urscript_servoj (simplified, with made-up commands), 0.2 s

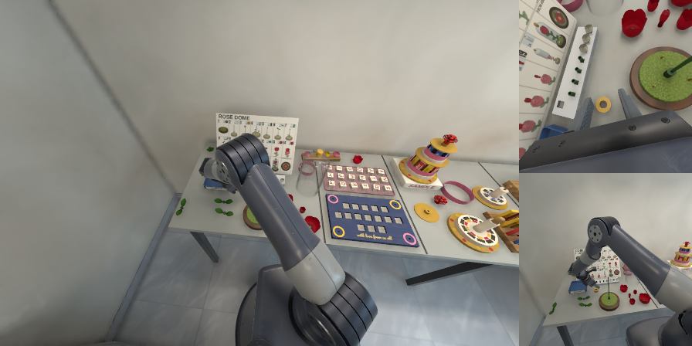R joints -45 65 65 -35 68 129, 508 282 71, 24 -51 -82, -90 -43 0, 48. Torso joints 538. Base. Head 6 50. Camera 18 163 779, 63 6 -77, 10 -100 0
servoj([-0.7887, 1.1353, 1.1292, -0.6157, 1.1802, 2.2432])
rq_move(144)
set_torso([0.538])
set_base([0.000, 0.000, 0.0000])
set_head([0.0993, 0.8783])

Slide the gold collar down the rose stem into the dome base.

servoj([-0.7807, 1.1734, 1.0940, -0.6365, 1.1409, 2.1971])
set_base([0.000, 0.000, 0.0001])
